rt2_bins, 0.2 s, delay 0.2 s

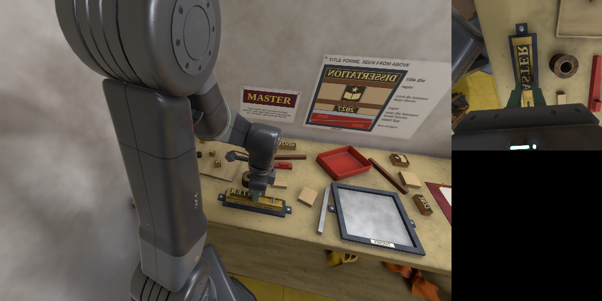R 195 -301 58, 0 0 -100, 76 -64 0, 21. Camera -97 -40 604, 65 -34 -68, -46 -89 0

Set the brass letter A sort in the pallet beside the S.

0 129 129 128 128 128 128 172
